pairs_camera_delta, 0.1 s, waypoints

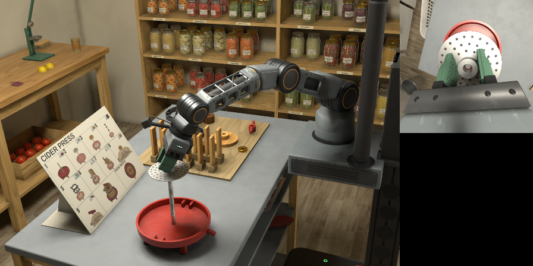R -102 90 1431, -44 84 33, -17 -43 89, 36. Base. Camera 971, -5 -90 -44

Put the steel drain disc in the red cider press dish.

position x=+3 y=+30 z=+17 rotation rx=-0.6 ry=-0.3 rz=+1.4 grip=-6 | base forward=+0 left=+0 turn_left=+0.0
